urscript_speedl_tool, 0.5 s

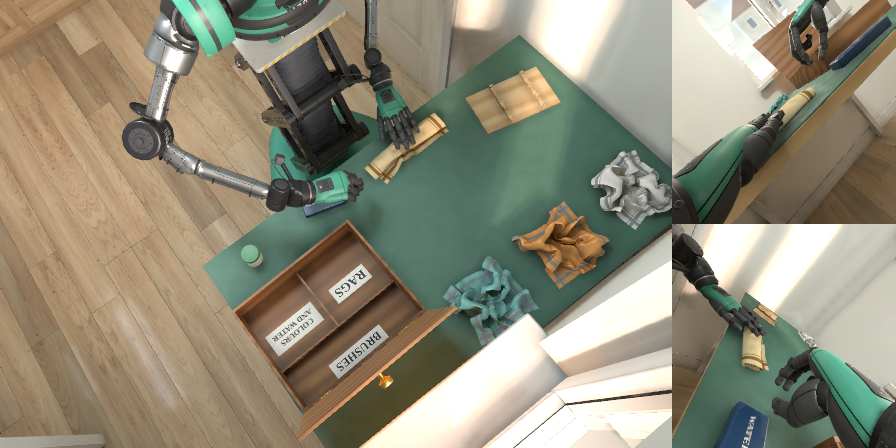R -125 1344 576, 37 92 10, 88 -38 29, 16, tips 15 31 124, 24 62 125, 6 62 125, -10 40 66, -22 39 60. L -3 1438 779, 22 85 -48, -24 52 82, 30, tips 55 -104 74, 27 -143 97, 4 -153 102, -17 -142 101, -40 -123 85. Base. Camera 2203, -11 93 34, 99 12 0

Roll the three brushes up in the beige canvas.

speedl(in_tool([0.000, 0.000, 0.000, 0.00, 0.00, 0.00]), a=5) # right
rq_move(212) # right
set_thumb([0.000, 0.000, 0.000]) # right
set_index([0.000, 0.000, 0.000]) # right
set_middle([0.000, 0.000, 0.000]) # right
set_ring([0.000, 0.000, 0.000]) # right
set_little([0.000, 0.000, 0.000]) # right
speedl(in_tool([0.003, 0.015, 0.010, -0.03, 0.00, 0.00]), a=5) # left
rq_move(178) # left
set_thumb([0.000, 0.000, 0.000]) # left
set_index([0.000, 0.000, 0.000]) # left
set_middle([0.000, 0.000, 0.000]) # left
set_ring([0.000, 0.000, 0.000]) # left
set_little([0.000, 0.000, 0.000]) # left
set_base([0.000, 0.000, 0.000])
